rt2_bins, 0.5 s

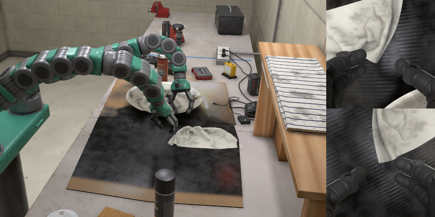R 810 -27 96, 22 29 -93, 91 -41 9, 37, tips 0 -28 145, 12 26 146, -12 26 146. L 864 141 97, 15 -48 -86, -97 12 -23, 38, tips 0 28 145, 12 -27 146, -12 -27 146. Camera 967 -1474 930, -11 88 -45, 99 13 3

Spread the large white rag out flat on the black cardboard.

0 134 135 125 126 127 134 180 128 128 128 128 128 128 128 128 128 133 125 123 129 128 122 179 128 128 128 128 128 128 128 128 128
